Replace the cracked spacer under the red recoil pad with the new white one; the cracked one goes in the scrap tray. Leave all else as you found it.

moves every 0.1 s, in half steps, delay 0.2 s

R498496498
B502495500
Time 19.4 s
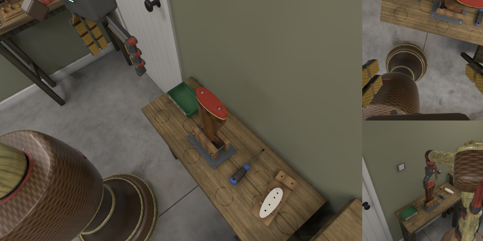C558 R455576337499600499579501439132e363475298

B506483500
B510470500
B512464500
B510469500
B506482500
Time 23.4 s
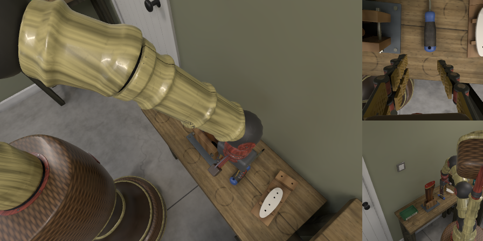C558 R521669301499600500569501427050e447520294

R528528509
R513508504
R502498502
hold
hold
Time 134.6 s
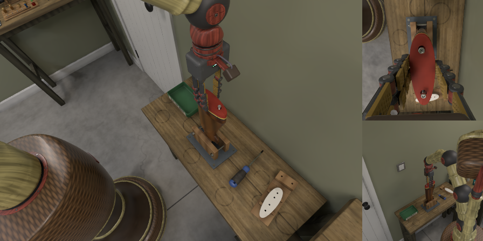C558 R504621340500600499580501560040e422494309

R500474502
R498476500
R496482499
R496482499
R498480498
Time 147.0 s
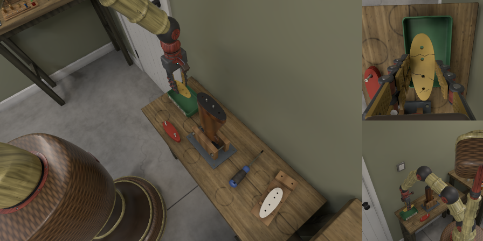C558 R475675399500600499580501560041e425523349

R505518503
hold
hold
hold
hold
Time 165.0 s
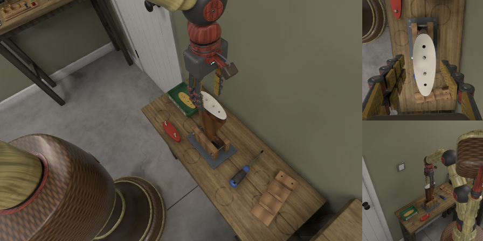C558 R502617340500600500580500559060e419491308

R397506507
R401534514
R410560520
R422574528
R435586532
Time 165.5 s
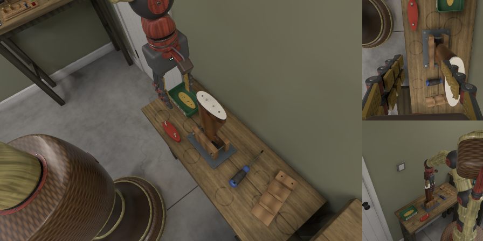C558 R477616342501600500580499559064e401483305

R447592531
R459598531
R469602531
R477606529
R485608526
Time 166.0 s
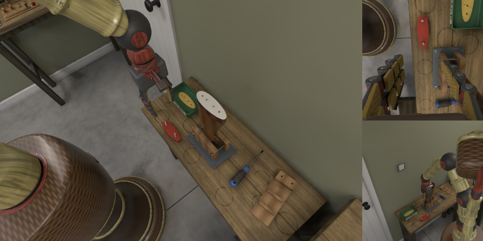C558 R463641350500600500580500559064e408491316

R490610520
R495608517
R496606513
R498596509
R499572504
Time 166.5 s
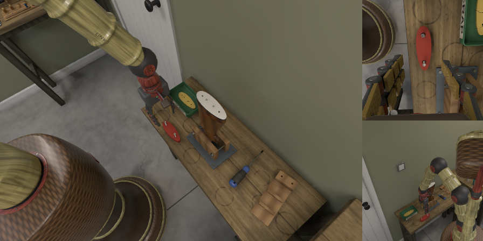C558 R460667356500600500580501559064e420505327

R500544502
R500518500
R500504498
hold
hold
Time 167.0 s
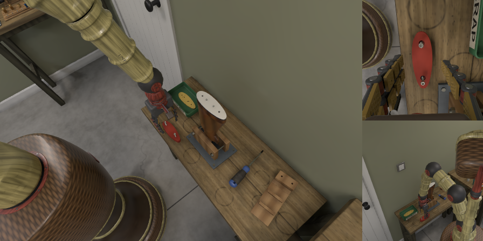C558 R460685357500600500580500559064e427518334

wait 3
R500498498
hold
hold
R500496498
hold
R500502500
R498512500
R498526500
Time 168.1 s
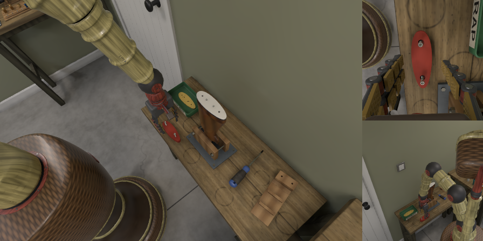C558 R460685357500600500580500559064e428518334

R498538498
R498544498500502500500
R500542500
R500532500
R500518498
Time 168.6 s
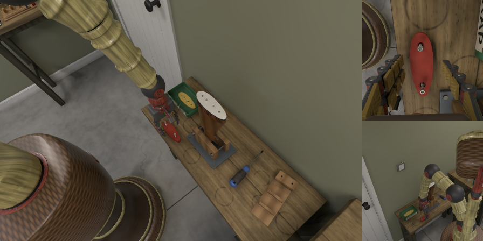C558 R460694357500600500581500559064e432527337

R498506498
hold
R498498498
R498498498500500500470
hold
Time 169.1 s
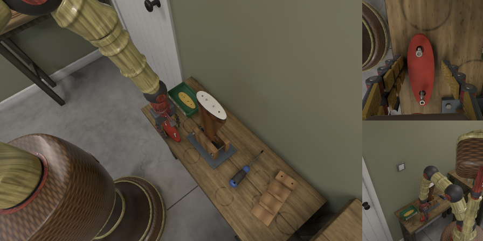C558 R460699357500600500581500559064e433529338

hold
hold
hold
hold
hold
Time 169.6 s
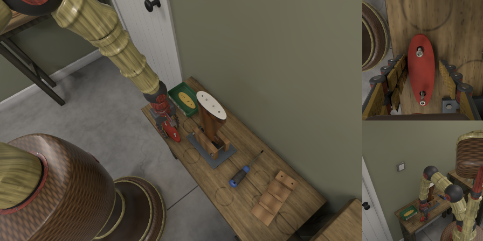C558 R460699357500600500581500559053e433529338

hold
hold
hold
R500496500500500500492
hold
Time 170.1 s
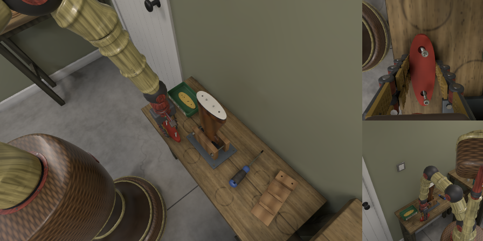C558 R460699357500600500581500559040e433529338

hold
hold
hold
hold
hold
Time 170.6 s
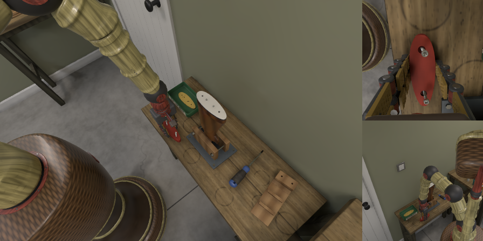C558 R460699357500600500581500559040e433529338

R498486498
R498474498
R500454498
R500436498
R499416496
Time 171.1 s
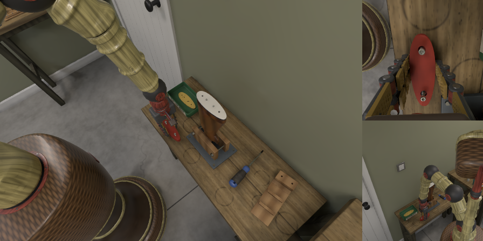C558 R460696357500600500581500559040e432527337

R500402490
R503390483
R505386476
R511386473
R516388468
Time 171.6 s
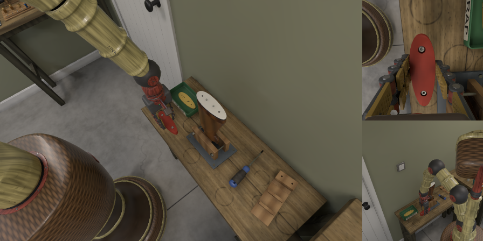C558 R461669354500600501581500559040e420506326

R524388467
R532390465
R542394465
R548398466
R559400470
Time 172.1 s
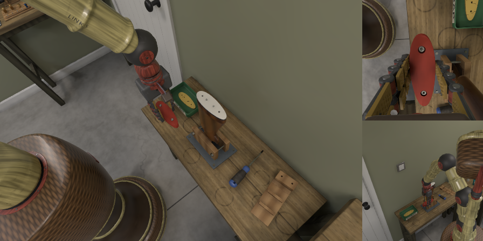C558 R467643346500600501581500559040e410492314

R566404474498498498500
R576412481
R583420485
R588432492
R589448496
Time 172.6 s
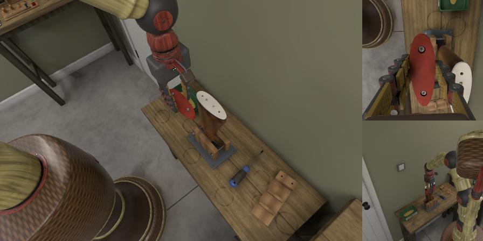C558 R487617340500600500580500559040e408486306

R576476501
R555498501
R527510503
R506510501
R496506501
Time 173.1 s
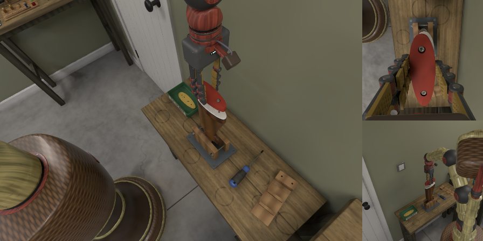C558 R505612339499600500580501559040e418491307

hold
hold
hold
R498496498
hold
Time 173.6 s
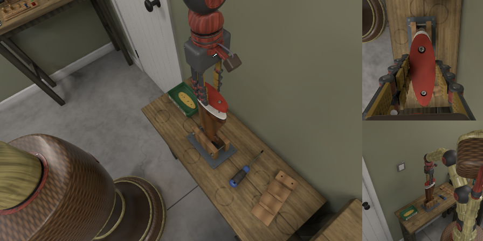C558 R505613340500600500580500559040e418491307

R494494499
hold
hold
hold
R498500498
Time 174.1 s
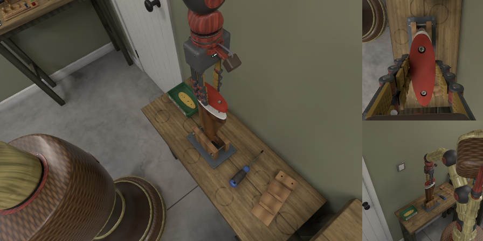C558 R504613339500600500580500559040e418491307

R498502498
R498504498
R498504498
R498504498
R496504501
R496506501
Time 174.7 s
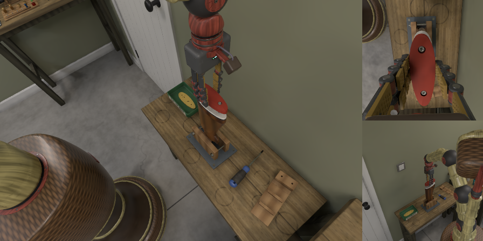C558 R505615339500600500580500559040e419492307

R496506499
hold
hold
R498494500
hold
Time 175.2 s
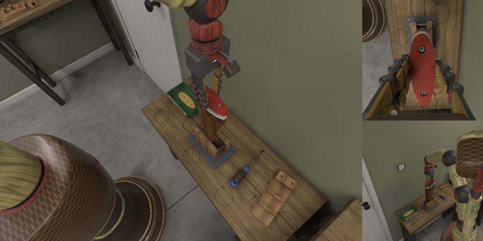C558 R504617339500600500580500559040e420492308

hold
hold
R496494499
R496490499
R498484498
R498480500
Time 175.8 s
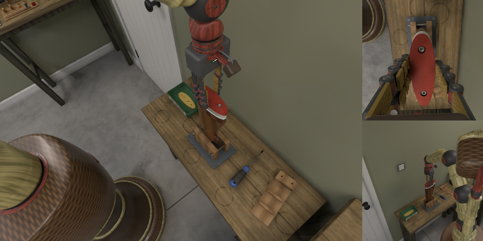C558 R504617339500600500580500559040e419492307

R498482500
R496486499
R496490499
hold
hold
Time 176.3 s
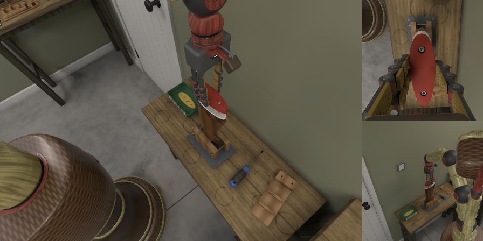C558 R504614339500600500580500559040e418491307

hold
R498498500
R496500501
R496504501
R496504499
R498504498
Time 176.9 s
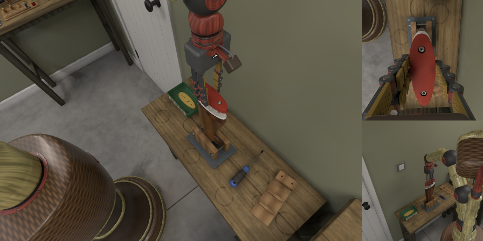C558 R504615340500600500580500559040e419492307

R498504498
R498506500
R496506501
hold
hold
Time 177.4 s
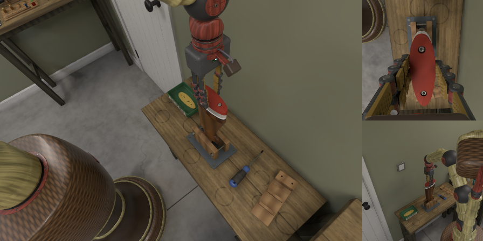C558 R505617339500600500581500559040e420493308

hold
R498498498
R498502498
R498506498
R496504501
hold
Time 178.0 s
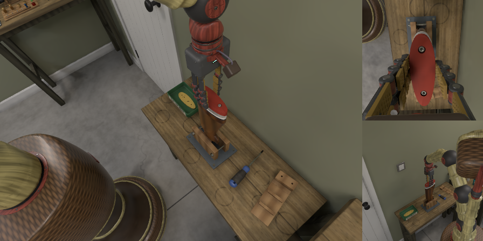C558 R505618339500600500580500559040e420493308

hold
hold
hold
hold
R498498498
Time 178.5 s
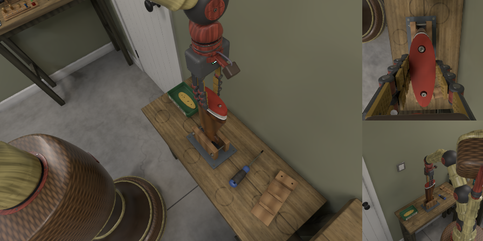C558 R504619340500600500580500559041e420493308

hold
hold
R496496499
R496498499
hold
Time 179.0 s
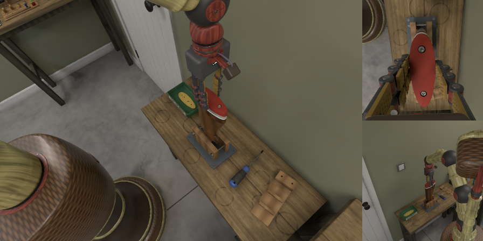C558 R504619339500600500581500559040e420493308

hold
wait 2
R498498498
R498500498
R498504498
R498506498
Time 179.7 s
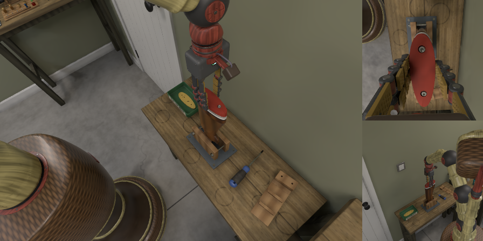C558 R504619339500600500580500559040e421493308

R498506498
R498496498
hold
hold
hold
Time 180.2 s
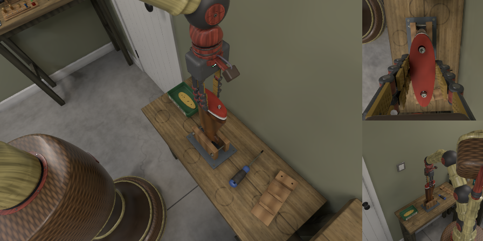C558 R504620339500600500581500559040e421494308

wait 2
R498494498
R498490498
R498488498
R498488498
R498490498
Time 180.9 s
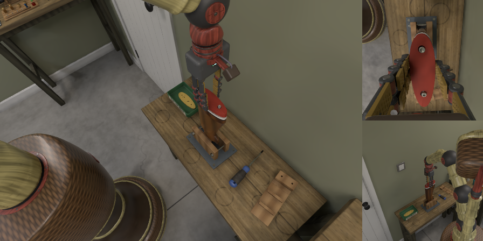C558 R504620339500600500580500559040e421493308

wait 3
R498494498
R498496498
R498498498502502500500
R498502498
R498504498
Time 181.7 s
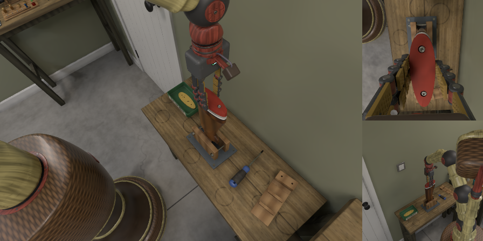C558 R504619339500600501581500559040e421493308

R498506498498500498500
R498506498
R498496498500500500500
hold
hold
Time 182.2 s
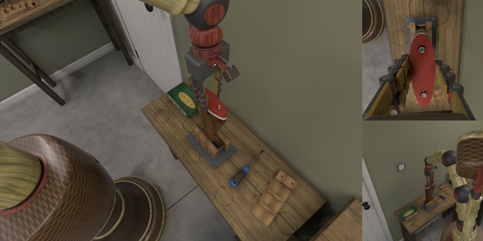C558 R504620339500600501581499559040e421494308

hold
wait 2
R498494498498500498500
R498492498
R498488498498500498500
hold
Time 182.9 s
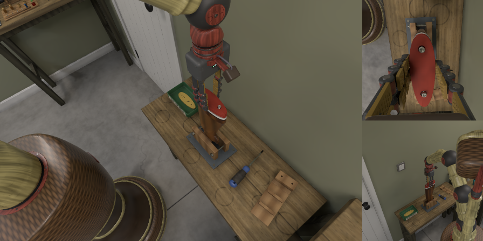C558 R504620339500600500581500559040e421493308

R497488496
hold
hold
R498494498
R498496500500498498500
hold
